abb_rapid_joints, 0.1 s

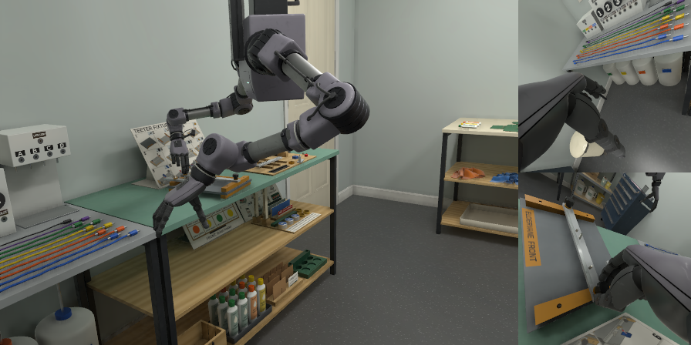R joints -9 54 96 90 -87 -95, 317 -449 75, 0 -1 -100, -12 99 -1, 23, tips 14 26 125, 22 64 125, 5 63 125, -11 40 66, -27 38 59. L joints -47 62 130 7 -43 56, 321 390 133, 0 0 -100, -100 0 0, 96, tips 15 12 123, 26 -105 124, 5 -106 125, -16 -106 122, -40 -102 103. Torso joints 638. Base. Camera 284 1428 541, -16 -95 -26, -98 17 -4
T_ROB_R: MoveAbsJ [-9.2,54.0,96.0,90.0,-87.0,-94.8], vmax, fine, tool0;
T_ROB_R: g_MoveTo 22.8;
T_ROB_R: Set_thumb [14.5,25.8,124.6];
T_ROB_R: Set_index [22.0,64.4,125.0];
T_ROB_R: Set_middle [5.0,62.6,125.2];
T_ROB_R: Set_ring [-11.3,40.2,66.0];
T_ROB_R: Set_little [-27.1,37.7,59.2];
T_ROB_L: MoveAbsJ [-47.4,61.6,130.4,7.2,-43.2,56.3], vmax, fine, tool0;
T_ROB_L: g_MoveTo 96.0;
T_ROB_L: Set_thumb [15.0,12.0,123.1];
T_ROB_L: Set_index [25.9,-105.4,124.4];
T_ROB_L: Set_middle [5.0,-106.2,125.3];
T_ROB_L: Set_ring [-16.1,-106.3,121.7];
T_ROB_L: Set_little [-39.7,-102.0,103.2];
Set_torso [638.3];
Set_base [0.0,0.0,0.0];

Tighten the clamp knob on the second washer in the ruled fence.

T_ROB_R: MoveAbsJ [-20.7,62.9,101.2,97.1,-63.2,-78.9], vmax, fine, tool0;
T_ROB_R: g_MoveTo 3.7;
T_ROB_R: Set_thumb [16.0,38.6,121.5];
T_ROB_R: Set_index [22.0,60.8,124.0];
T_ROB_R: Set_middle [5.0,59.1,123.2];
T_ROB_R: Set_ring [-11.3,40.2,63.0];
T_ROB_R: Set_little [-27.1,37.7,56.3];
T_ROB_L: MoveAbsJ [-47.5,61.8,130.3,7.1,-43.2,56.5], vmax, fine, tool0;
Set_base [-0.1,-0.2,0.0];
